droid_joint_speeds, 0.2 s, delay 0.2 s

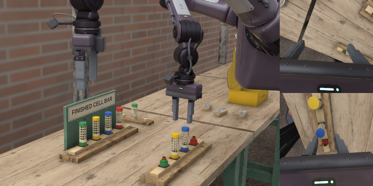R joints 106 16 -111 128 -68 2 136, 298 -30 141, 0 0 -100, 89 -45 0, 42. L joints 135 36 -134 86 -78 36 130, 538 282 322, 0 0 -100, 0 -100 0, 110. Torso joints 780. Base. Camera 269 1312 549, 12 -96 -24, -99 -13 2

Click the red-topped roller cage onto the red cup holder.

[0.07, 0.63, -0.27, -0.17, 0.02, 0.01, -0.84, 0.62, 0.01, 0.01, 0.00, 0.01, 0.00, 0.00, 0.00, 0.00, 0.000, 0.000, 0.000, 0.00]
